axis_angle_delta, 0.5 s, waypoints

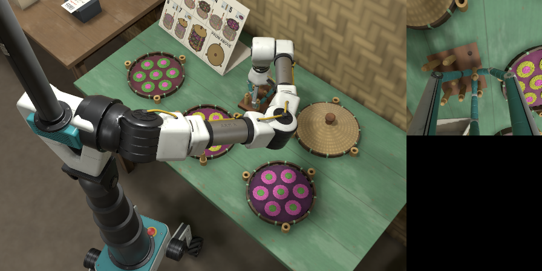R 579 -343 65, 0 0 -100, -49 87 0, 13, tips 0 -11 199, 11 7 199, -11 7 199. Base. Camera -456 -614 1494, 48 24 -84, 38 -92 -5

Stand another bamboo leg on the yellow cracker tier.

position: -3.7 3.9 4.0; gripper: 0.0; thumb: 0.0 1.2 -0.4; index: -1.7 -1.0 -0.7; middle: 1.6 -1.0 -0.6
